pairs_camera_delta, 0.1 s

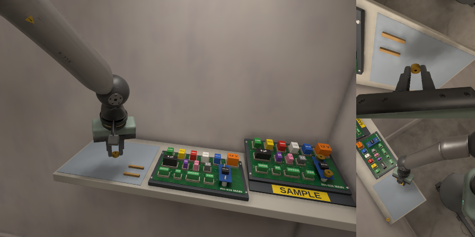R -193 101 632, -17 75 64, -94 7 -33, 21. Base. Camera 401, 6 -93 -37

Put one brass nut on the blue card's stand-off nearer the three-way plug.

position x=+42 y=-7 z=-13 rotation rx=-0.7 ry=+4.7 rz=+1.9 grip=-21
